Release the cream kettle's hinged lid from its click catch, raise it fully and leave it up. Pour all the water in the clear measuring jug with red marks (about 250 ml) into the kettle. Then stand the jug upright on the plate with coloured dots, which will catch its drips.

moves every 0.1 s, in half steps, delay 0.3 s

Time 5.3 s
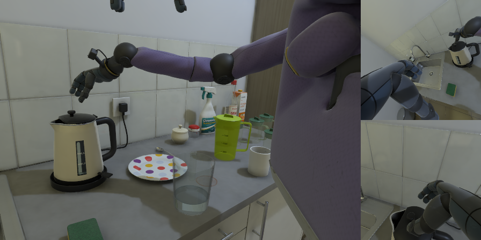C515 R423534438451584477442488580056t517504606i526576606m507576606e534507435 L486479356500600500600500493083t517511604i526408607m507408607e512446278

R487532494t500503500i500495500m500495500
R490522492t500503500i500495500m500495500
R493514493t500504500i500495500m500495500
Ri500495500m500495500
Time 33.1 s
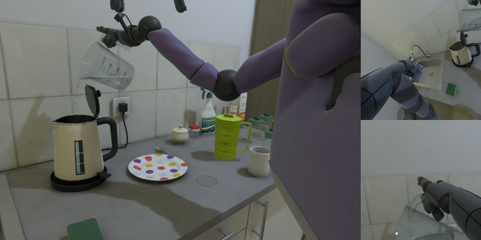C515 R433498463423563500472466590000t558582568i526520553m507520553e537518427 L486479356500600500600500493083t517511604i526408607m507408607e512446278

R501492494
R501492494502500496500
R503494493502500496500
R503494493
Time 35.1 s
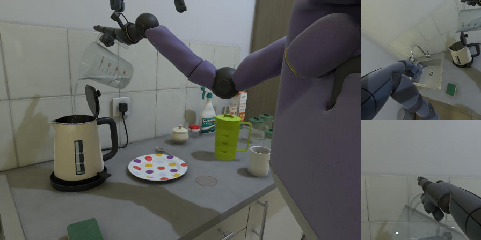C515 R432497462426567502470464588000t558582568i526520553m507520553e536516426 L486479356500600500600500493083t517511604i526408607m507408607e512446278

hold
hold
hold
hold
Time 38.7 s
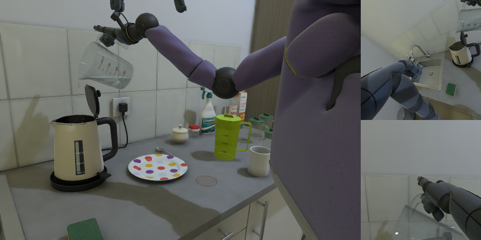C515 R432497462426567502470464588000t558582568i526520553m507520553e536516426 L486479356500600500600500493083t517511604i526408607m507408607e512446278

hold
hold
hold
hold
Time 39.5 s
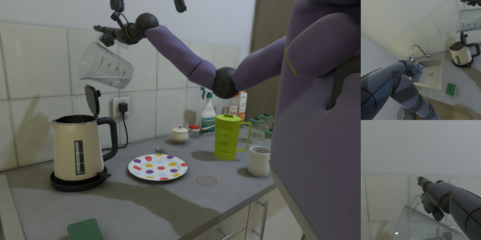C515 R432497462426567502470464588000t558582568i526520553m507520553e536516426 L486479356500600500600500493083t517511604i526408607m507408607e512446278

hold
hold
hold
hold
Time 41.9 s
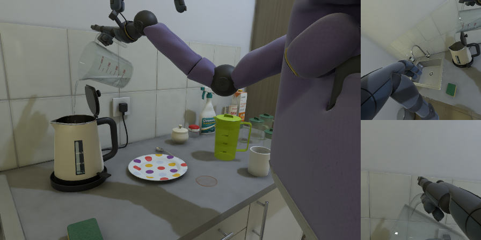C515 R431497462429571503465462586000t558582568i526520553m507520553e535514427 L486479356500600500600500493083t517511604i526408607m507408607e512446278

R502494496503498498500
R501492494504498495500
R500492493
R500492493502500496500
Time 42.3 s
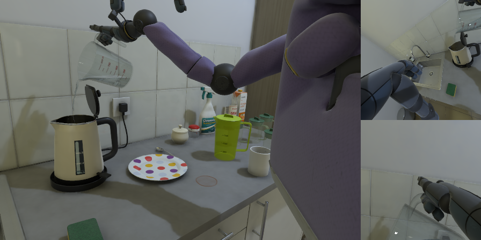C515 R431497461431572503462461584000t558582567i526520553m507520553e535514428 L486479356500600500600500493083t517511604i526408607m507408607e512446278

R500494493504500495500
R500494493
R500494493502500496500
R500494493504500495500
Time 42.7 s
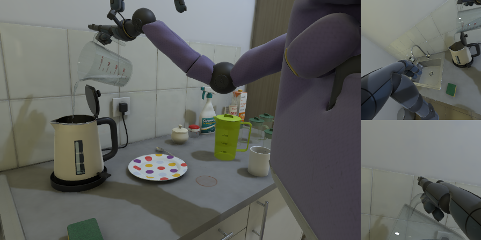C515 R430497461433574504461460583000t558582567i526520553m507520553e534513428 L486479356500600500600500493083t517511604i526408607m507408607e512446278

R499492491504500495500
R499492491504500495500
R500492493
R498494494503500498500
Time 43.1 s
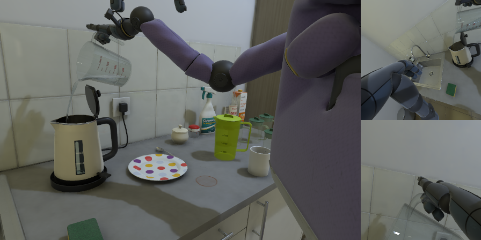C515 R430497460435576506460459582000t558582567i526520553m507520553e533512428 L486479356500600500600500493083t517511604i526408607m507408607e512446278

R498494494504500495500
R500494493
R500494493502500496500
hold
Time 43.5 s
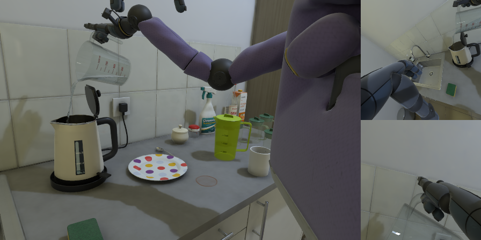C515 R429497459437577508459458581000t558582567i526520553m507520553e532510427 L486479356500600500600500493083t517511604i526408607m507408607e512446278

hold
hold
hold
hold
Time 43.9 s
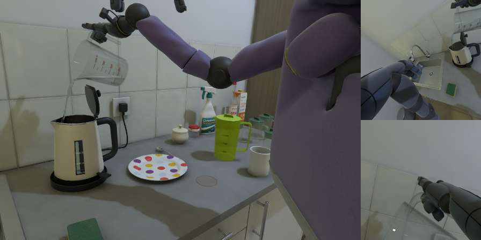C515 R428496458438578509458457580000t558582567i526520553m507520553e531509427 L486479356500600500600500493083t517511604i526408607m507408607e512446278

hold
hold
hold
hold
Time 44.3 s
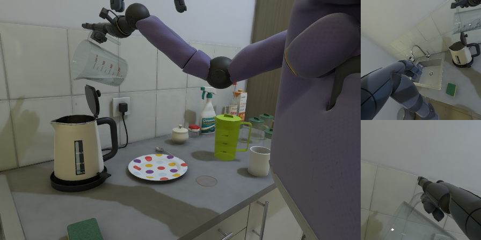C515 R428496459438578509458457580000t558582567i526520553m507520553e531509427 L486479356500600500600500493083t517511604i526408607m507408607e512446278

hold
hold
hold
hold
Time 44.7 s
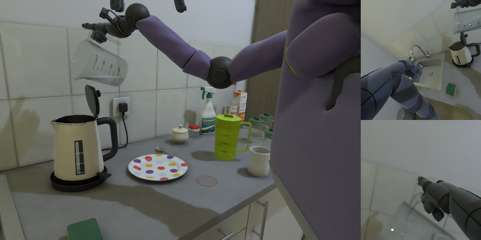C515 R428496459438578509458457580000t558582567i526520553m507520553e531509427 L486479356500600500600500493083t517511604i526408607m507408607e512446278

hold
hold
hold
hold
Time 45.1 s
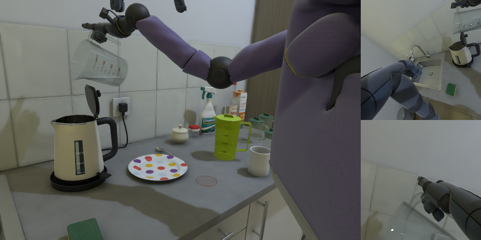C515 R428496459438578509458457580000t558582567i526520553m507520553e531509427 L486479356500600500600500493083t517511604i526408607m507408607e512446278

hold
hold
hold
hold
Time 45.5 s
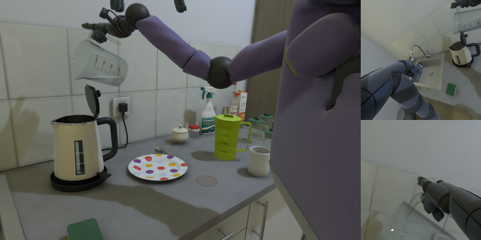C515 R428496459438578509458457580000t558582567i526520553m507520553e531509427 L486479356500600500600500493083t517511604i526408607m507408607e512446278

hold
hold
hold
hold
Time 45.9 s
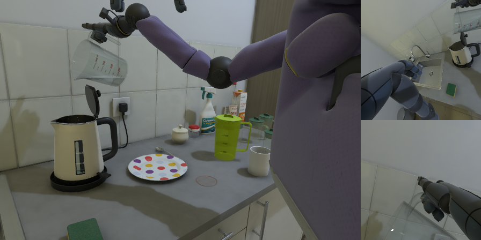C515 R428496459438578509458457580000t558582567i526520553m507520553e531509427 L486479356500600500600500493083t517511604i526408607m507408607e512446278

hold
hold
hold
hold
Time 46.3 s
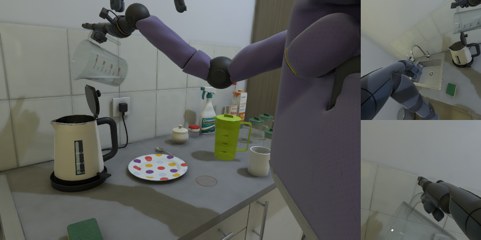C515 R428496459438578509458457580000t558582567i526520553m507520553e531509427 L486479356500600500600500493083t517511604i526408607m507408607e512446278

hold
hold
hold
hold
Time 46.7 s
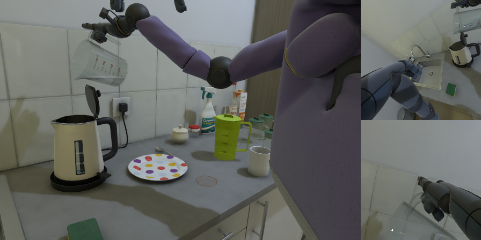C515 R428496459438578509458457580000t558582567i526520553m507520553e531509427 L486479356500600500600500493083t517511604i526408607m507408607e512446278

hold
hold
hold
hold
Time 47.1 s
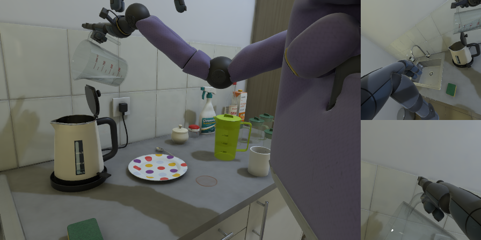C515 R428496459438578509458457580000t558582567i526520553m507520553e531509427 L486479356500600500600500493083t517511604i526408607m507408607e512446278

hold
hold
hold
hold
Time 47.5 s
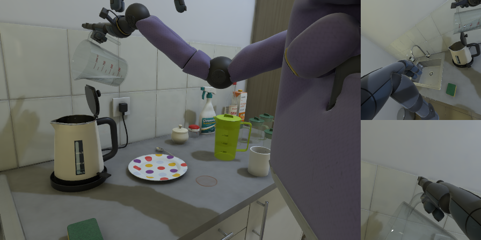C515 R428496459438578509458457580000t558582567i526520553m507520553e531509427 L486479356500600500600500493083t517511604i526408607m507408607e512446278

hold
hold
hold
hold
